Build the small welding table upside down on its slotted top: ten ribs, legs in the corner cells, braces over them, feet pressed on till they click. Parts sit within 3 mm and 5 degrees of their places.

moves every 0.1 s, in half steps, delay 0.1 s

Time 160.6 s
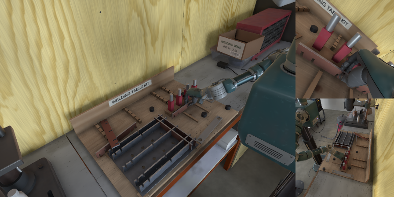C538 R551673457484597519437475573001t515539624i523554625m505555625r490542556l478542551e651602441

R499498496
R501498497499500498500
hold
hold
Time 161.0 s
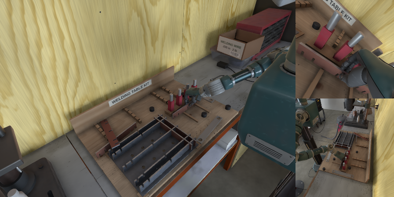C538 R552674457489599512436484575001t515539624i523554625m505555625r490542556l478542551e650601442

hold
Rt501512496i499494498m500496498
Rt501500500i500499500m500499500
Rt500499500i500501500m500501500
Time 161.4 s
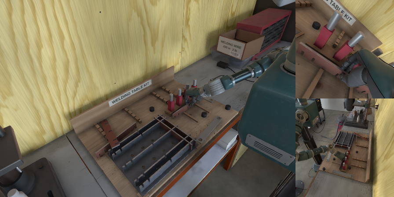C538 R552674457489599512436484575001t515539624i523555625m505555625r490542556l478542551e650601442

Rt500499500i500502500m500502500
Rt500499500i500502500m500502500
Rt500499500i500502500m500502500
Rm500501500
Rt500499500i500502500r500499501l500499501
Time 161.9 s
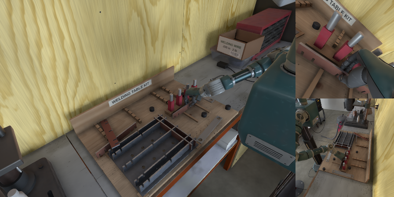C538 R552673457489599512436484575008t515535625i523558626m505558625r490542556l478541551e650601442

Rm500501500r500497503l500499504
Rr500499506l500499503
Rr500500504l501499506
Rm501501501r500499503
R497498495r500500502l501499504
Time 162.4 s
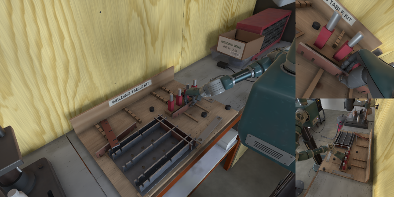C538 R552673457489599512436484575009t515535625i523559626m505559625r490540562l478540556e650601442

R491496489504502502500m501500500r500500502
R488496489r500500502l500500501
R494498492501502502500r500500502
hold
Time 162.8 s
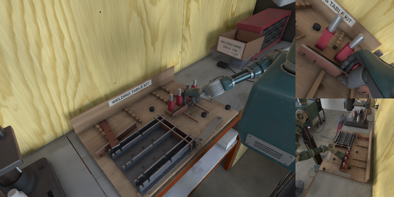C538 R550673456489598514436482575009t515535625i523559626m507559625r490540564l479539559e649602442

hold
hold
Rt500506500i501494500m500495500
hold
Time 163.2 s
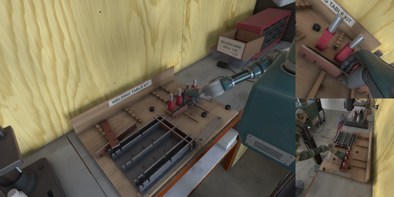C538 R550673456488598514437482575009t515535625i523559626m507559625r490540565l479539560e649602442

Rt500504500i500493500m500495500
Rt501506498i499497499m499498499
Rt502515494i498493496m499494496r500501498l500500498
Rt503523490i497490495m499491495r500500497
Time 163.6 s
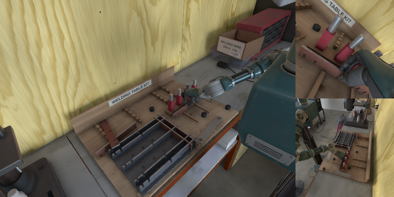C538 R550673456488598514437482575002t515538625i524555626m506555626r490540565l479539560e649602442

Rt503524490i497488495m499490495r500500497l501500497
Rr500500497
Rt503522491r500500497l501501498
Rr500500497l500500498
hold
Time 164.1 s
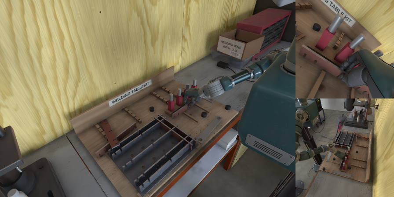C538 R550673456488598514437482575001t515539624i524555626m506555625r490540561l479540555e649602442

Rr500501497l500500498
hold
Rl500501498
hold
Rr499501499l500501498
Rl501498501
Rl501499502
Rl501499502
Rl502499502
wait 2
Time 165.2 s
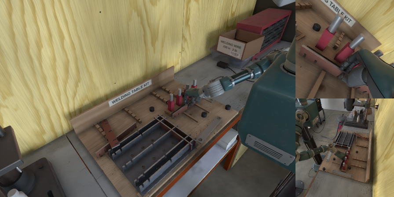C538 R550673456488598514437482575001t515539624i524555626m506555625r490542557l480538554e649602442

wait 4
R498472497
R497448495500498500500
R494432487500488500500
R495432470500476500500
